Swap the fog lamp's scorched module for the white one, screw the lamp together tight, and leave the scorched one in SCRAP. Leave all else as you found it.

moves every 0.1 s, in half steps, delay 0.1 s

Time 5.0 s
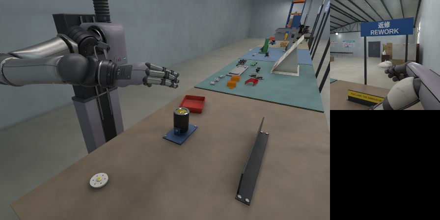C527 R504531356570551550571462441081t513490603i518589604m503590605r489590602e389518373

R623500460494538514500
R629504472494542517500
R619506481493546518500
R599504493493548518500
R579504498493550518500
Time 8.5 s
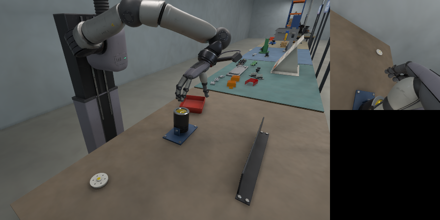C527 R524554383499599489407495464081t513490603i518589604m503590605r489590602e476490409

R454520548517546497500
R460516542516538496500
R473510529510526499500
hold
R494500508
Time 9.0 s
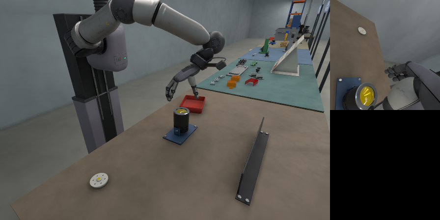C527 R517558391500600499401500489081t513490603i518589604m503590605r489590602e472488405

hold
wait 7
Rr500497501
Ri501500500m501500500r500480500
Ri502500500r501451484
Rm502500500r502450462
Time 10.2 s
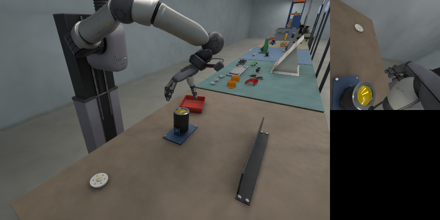C527 R516558392499600500400499491081t513490603i518589604m504590605r489576603e472488404

Rr502469457
Rr501491473
hold
Rr500500495
R497506503t500505501i500494501m500495500
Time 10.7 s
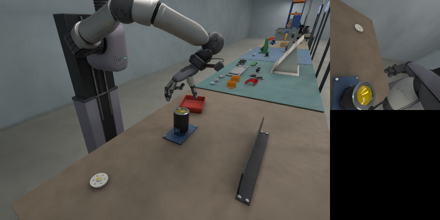C527 R516558392499600500400499491081t513489603i520589604m505590605r491533559e472488404

R500532503
R501560501t500505501m500495500
R503576500t500506501i500498500m500498500r500500499
R503576500t500501500i501500500m500498500
R501562501
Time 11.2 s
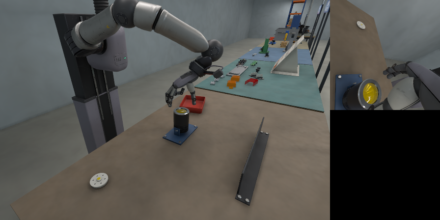C527 R517567392499600500400499491074t513497605i520582605m505584605r491533556e475494404

R499546501500500497500i500501500
R499526501
R499512501
hold
hold
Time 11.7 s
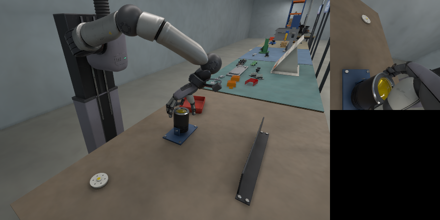C527 R517575392500600500400500491075t513496604i520583605m505583605r491533555e475497404

hold
Rt500506500i500495500m500495500
hold
Ri500495500m500495500
Rt500505500i500495500m500495500
Rt500505500i500495500m500495500
Rt500505500i500495500m500495500
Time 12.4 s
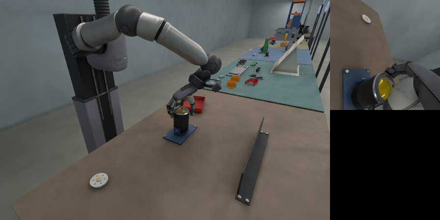C527 R517575392500600500400500491060t513503604i520576605m505576605r491533555e475497404

Rt500505500i500495500m500501500
Rt500505500i500501500m500501500
Rt500508500i500496500m500495500
Rt501520498i499489500m500488499r500501498
Rt502531494i499482499m500483497r500500497
Rt502532493i499482499m500483497
R500498503500496500500t502533492i498482498m500482496r500500498
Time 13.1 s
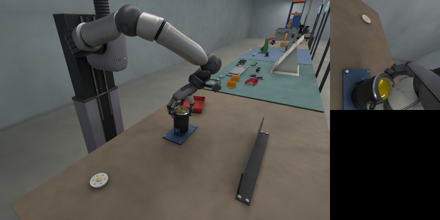C527 R517575392500600500400500491051t513509605i521572606m505574605r491534553e475497404

R500498503500482500500r500500498
R500498503500464500500r500500498
R500498503500446500500r500500498
R500498500500430500500
R500498500499416501500t495533492i500481498r500501498e491456517
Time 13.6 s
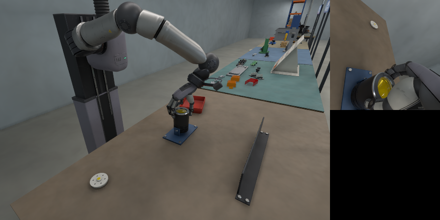C527 R517575392500600500405500468051t518509605i519572606m504573605r491534550e475494404

R501498499499402501500
R501498499499382501500
R499498499500366500500t497533491r500501498
R497498500500356500500
R497498500500352500500t503534492i498485498r500501499e448430492
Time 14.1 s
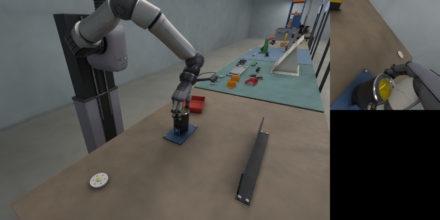C527 R517575392500600500457500410051t510507604i521569606m505572605r491535547e470482406

R497498500499350501500
R496498499499350501500m500486497
R496498499499350501500
R497498497500350500500
R499498496500350500500
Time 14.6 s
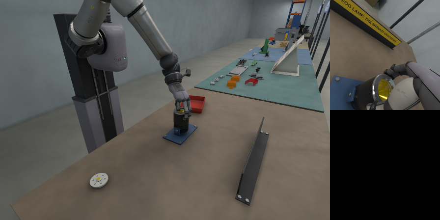C527 R517575392500600500555500417051t512506605i520569606m505571605r491536547e458472401

R497498494500356500500
R497498494499372499500
R499498493499398499500
R500498492499436499500
Rt500537491
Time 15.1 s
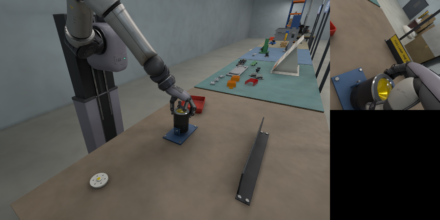C527 R516575393500600501599500484051t514506605i521570606m505571605r491536547e447473390

hold
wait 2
Rt499532494i498486499m500487498
Rt499515499i499494500m500494500
Rt500499500i500501500m500501500
Rt500498500i500501500m500501500
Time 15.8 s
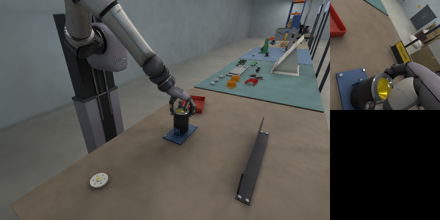C527 R516575393500600500599500489054t515506605i521571606m506572606r491536547e446473390

Rt499498500i500503500m500503500
Rt499497500i500503500m500504500
Rt498491499i499509500m500509500r500499503
Rt498491499r500499504
Rt498495500m500504500r500499504
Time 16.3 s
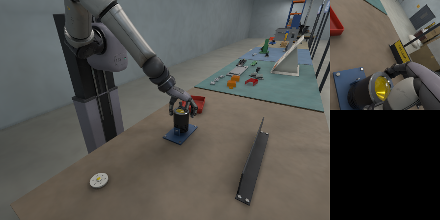C527 R517575391500600500599500488071t514496604i520580606m506581606r491535549e446474389

Rt499500500r500499505
Rr500499504
R500498503500520500500
R500498503500546500500t500501501r500500502e514494514
R501498504500580500500
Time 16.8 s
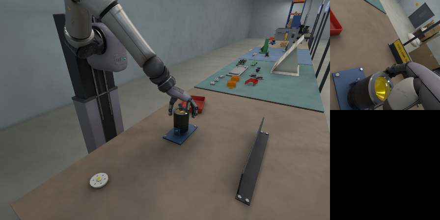C527 R517575391500600500598500480073t513496604i520581606m506582606r491534555e447473390

R500498503500608500500t500501500
R499500501499626501500e567490566
R499500501499636501500
R497500503499638501500
R496500504500640500500
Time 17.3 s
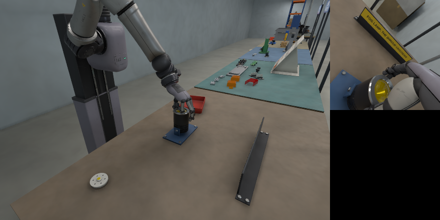C527 R517575391501600500552500414072t513497604i520582606m506582606r491534556e459472402

R497500506500640500500
R497500506501640501500
R496500507501640501500
R496500507501638501500
R496500507501638501500
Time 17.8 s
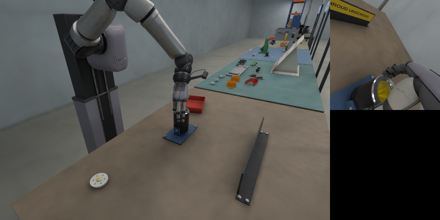C527 R517575391501600500459500409072t513497604i520582606m506582606r491534556e470481407

R497500506501638501500
R499498504501640501500
R500498503501638501500
R499498501501638501500
R499498501500638500500e498566460
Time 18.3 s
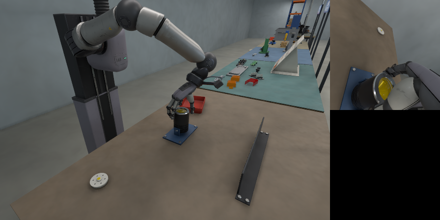C527 R517575392500600500402500481072t513497604i520582606m506582606r491534556e475496404

R499498501500638500500e482560445
R499498501500640500500e463554427
R497498500501640501500e447550415
R497498500501640501500e425536409
R497498500500640503500e410532406
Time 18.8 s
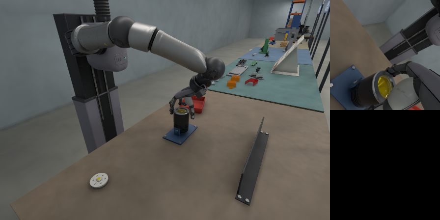C527 R517575392501600500428500570072t513497604i520582606m506582606r491534556e468506391

R497496500499640501500e399518408
R499496501500640500500
R500494500500640500500
R500494503501640499500
R499496504501640499500
